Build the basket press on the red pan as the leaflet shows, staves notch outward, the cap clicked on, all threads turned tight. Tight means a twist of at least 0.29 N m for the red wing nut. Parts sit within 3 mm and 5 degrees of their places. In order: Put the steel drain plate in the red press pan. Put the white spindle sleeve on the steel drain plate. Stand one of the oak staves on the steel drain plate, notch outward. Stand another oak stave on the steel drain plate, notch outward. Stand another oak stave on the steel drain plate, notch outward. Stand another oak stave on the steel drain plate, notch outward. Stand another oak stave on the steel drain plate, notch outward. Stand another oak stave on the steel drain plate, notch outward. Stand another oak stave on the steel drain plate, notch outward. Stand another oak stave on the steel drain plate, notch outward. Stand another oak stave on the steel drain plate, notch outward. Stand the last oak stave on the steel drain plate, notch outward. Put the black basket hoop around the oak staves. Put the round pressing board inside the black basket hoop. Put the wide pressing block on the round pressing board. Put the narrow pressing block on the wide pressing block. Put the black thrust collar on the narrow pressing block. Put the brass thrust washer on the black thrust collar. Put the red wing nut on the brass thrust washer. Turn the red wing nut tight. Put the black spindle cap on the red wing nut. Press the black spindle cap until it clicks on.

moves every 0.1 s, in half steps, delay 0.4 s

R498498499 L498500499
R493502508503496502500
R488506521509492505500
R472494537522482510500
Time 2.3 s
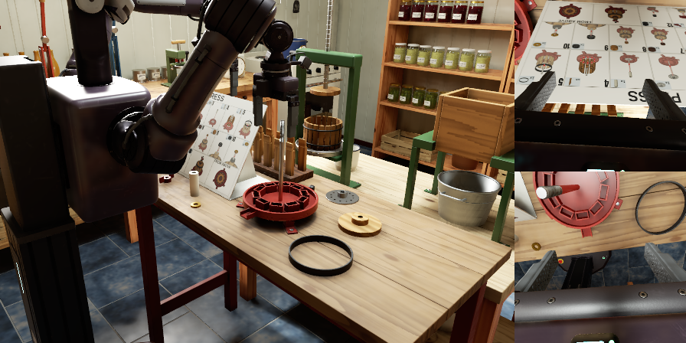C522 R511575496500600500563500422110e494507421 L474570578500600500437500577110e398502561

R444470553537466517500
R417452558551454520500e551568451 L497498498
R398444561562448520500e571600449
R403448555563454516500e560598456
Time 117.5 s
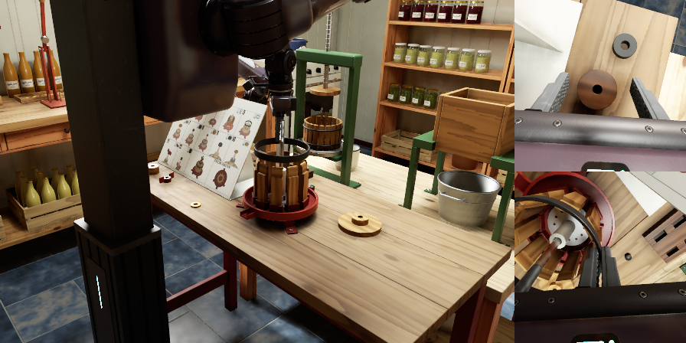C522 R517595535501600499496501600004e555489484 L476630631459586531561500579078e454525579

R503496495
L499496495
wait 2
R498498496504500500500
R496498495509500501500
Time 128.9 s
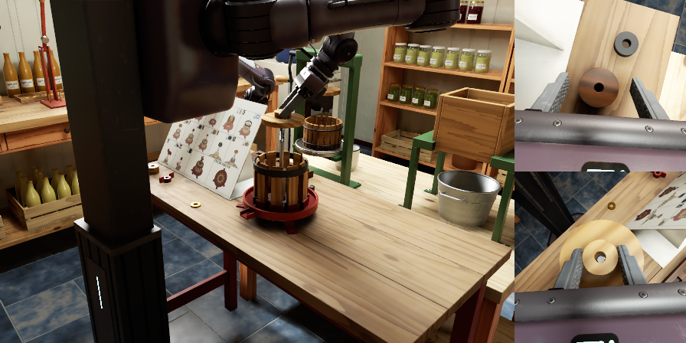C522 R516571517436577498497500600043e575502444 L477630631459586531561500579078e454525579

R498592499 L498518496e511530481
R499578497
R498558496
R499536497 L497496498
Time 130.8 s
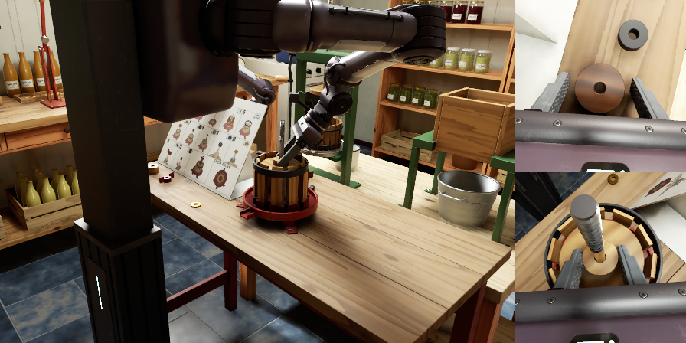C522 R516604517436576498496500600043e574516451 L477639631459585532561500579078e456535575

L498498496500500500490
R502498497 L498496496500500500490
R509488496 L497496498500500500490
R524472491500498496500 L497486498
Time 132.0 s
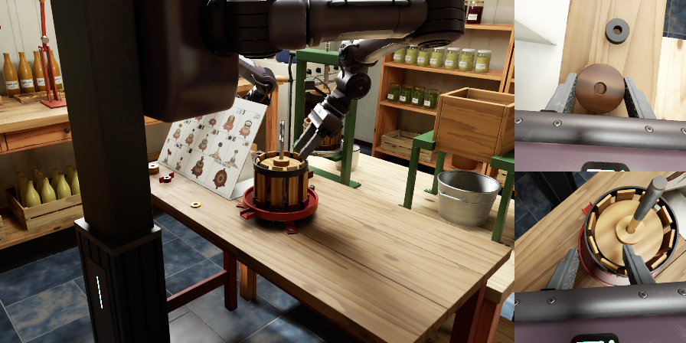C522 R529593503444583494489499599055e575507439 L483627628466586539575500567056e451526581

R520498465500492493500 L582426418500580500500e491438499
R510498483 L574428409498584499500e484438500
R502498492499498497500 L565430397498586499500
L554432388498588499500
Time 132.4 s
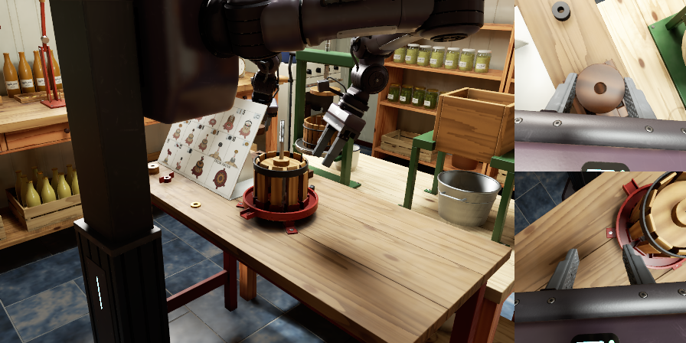C522 R539590483455589490477499597055e573503421 L503609614492585551599500515056e447510584

R496498500 L542436381500590500500
L525440373500592500500e458460501
L509442369498594499500e451464501
L494444367497592501500
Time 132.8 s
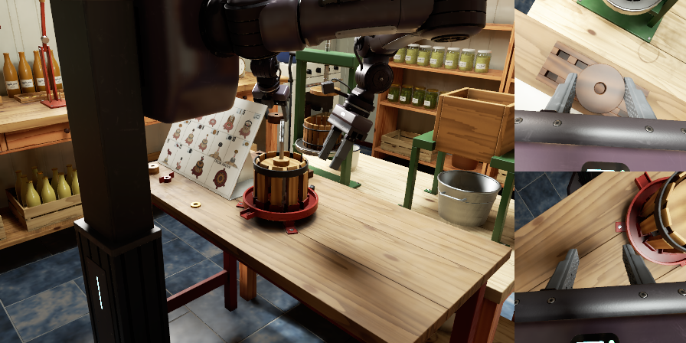C522 R542590480458590489475500597055e572503417 L519593593525586545588500452056e442497584

L479448365497590501500
L466454367498588499500
L459458372498586499500e471484495
L459464384497578501500
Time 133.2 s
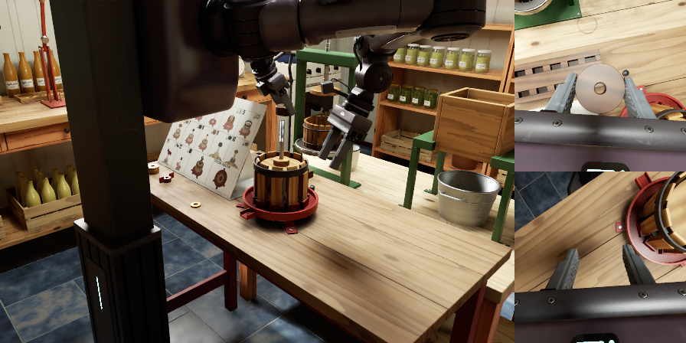C522 R542590480458590489475500597055e572503417 L524580564548586519535501406056e433488585

L465474401499566502500
L475484428499550502500
L487492455497532501500
L493498475498518499500
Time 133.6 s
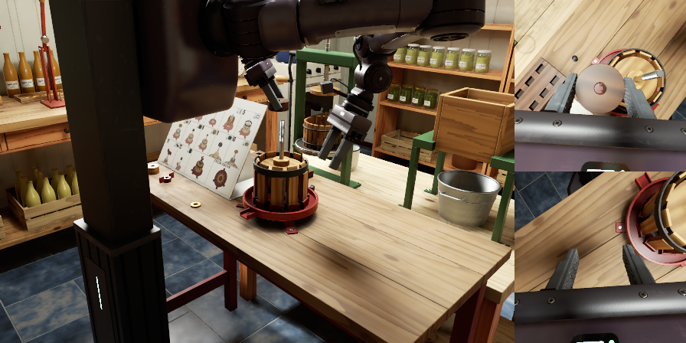C522 R542590480458590489475500597055e572503418 L516570536549586485470501405056e424483584

L496498491
hold
hold
L496498500500500500500
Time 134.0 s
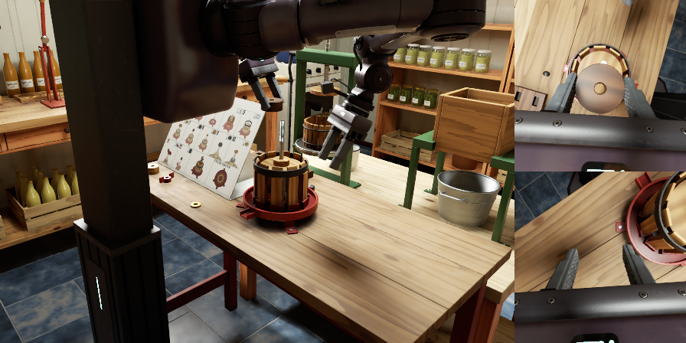C522 R542590480458590489475500597055e572503418 L512567522541586469440500420056e425481584

L503500495
L515502486
L525506480
L533514475
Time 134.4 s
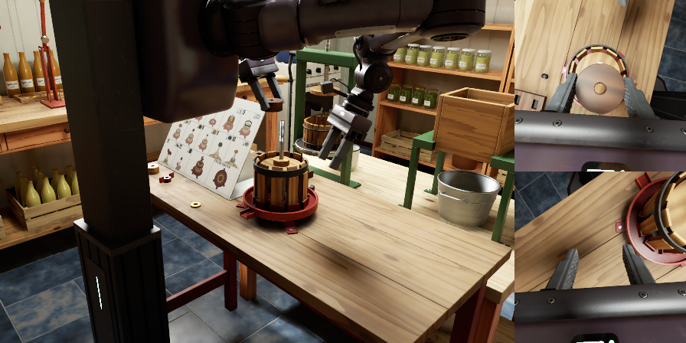C522 R542590480458590489475500597055e572503418 L512567521541586469439500421056e425481584

L526520478
L509520489500500500500e526504495
L498516499
L495512501
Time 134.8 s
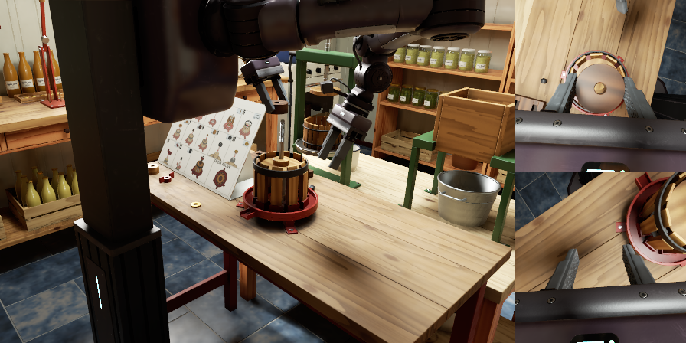C522 R542590480458590489475500597055e572503418 L516568518541586468439500421056e431481583

L495510501
hold
hold
hold
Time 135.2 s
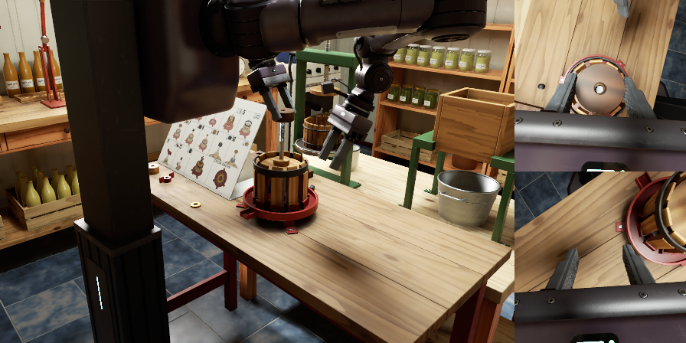C522 R542590480458590489475500597055e572503418 L519573516541586469439500421056e437482582

L497498498
L496504500
L496516500
L497534501
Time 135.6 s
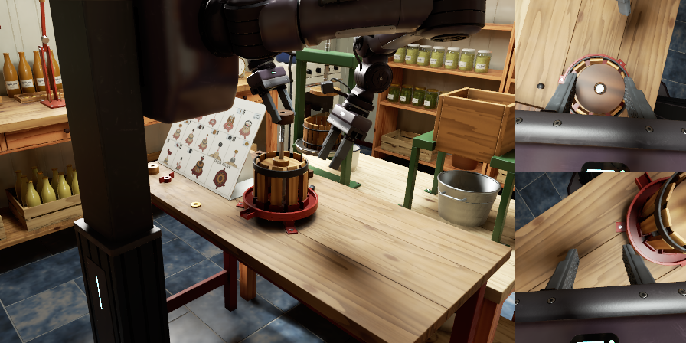C522 R542590480458590489475500597055e572503418 L519574516541586469439500421056e438483582

L498556499
L498570499
L497574501
L496566502e522538501
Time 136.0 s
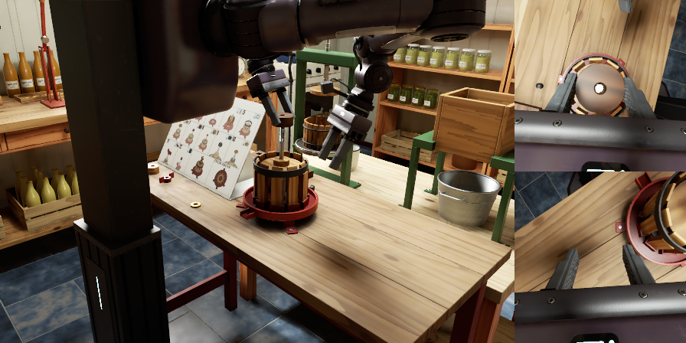C522 R542590480458590489475500597055e572503418 L519576516541586469439500421056e438484582

L496550500
L497532498
L497520498
L497510501
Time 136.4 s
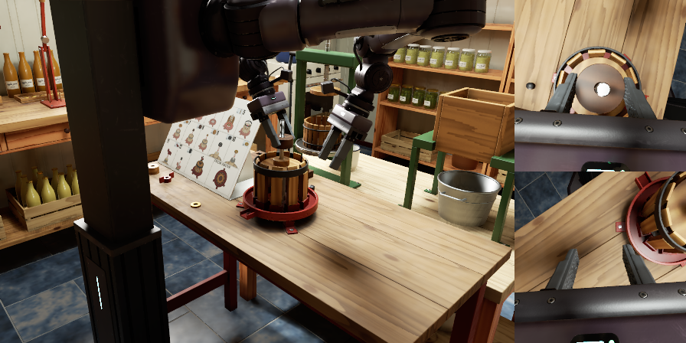C522 R542590480458590489475500597055e572503418 L519592516540586468439500421056e443493583

hold
hold
L497500501
hold
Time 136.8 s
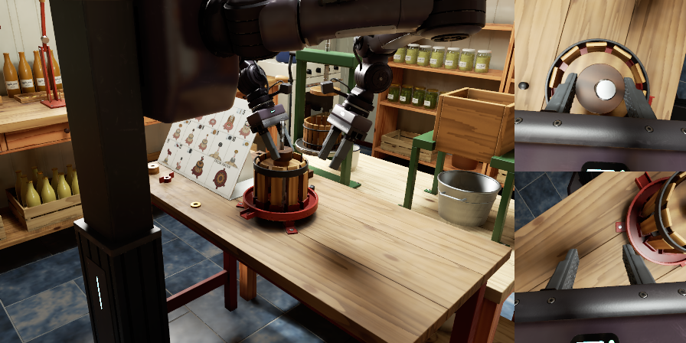C522 R542590480458590489475500597055e572503418 L519599516541586468439500421056e446498583

L497500501500500500513
hold
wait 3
L497498498
L493492500
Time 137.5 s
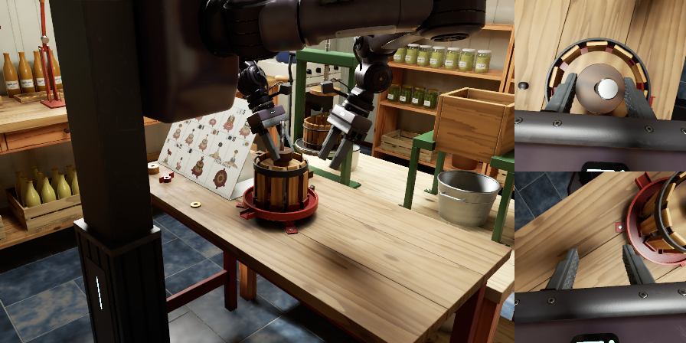C522 R542590480458590489475500597055e572503418 L519599516541586468439500421056e446499583

L488480505
L476472514501498503500
L459470523501496505500
L438484535501492505500
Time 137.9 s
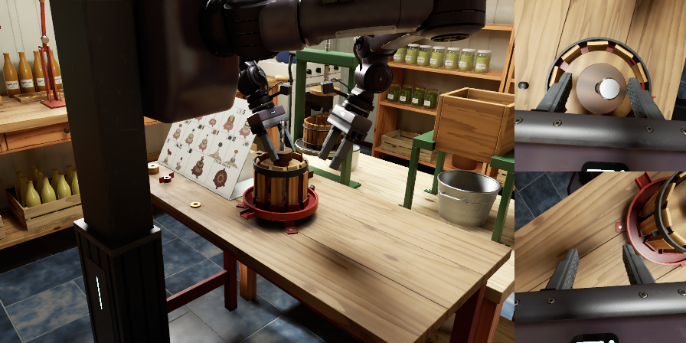C522 R542590480458590489475500597055e572503418 L519599516541586468439500421069e446499583

L412510548503490506500e404516525
L397528558503490506493e371556527
L391536564503490506500e356566513
L391540568504492509500e349570493
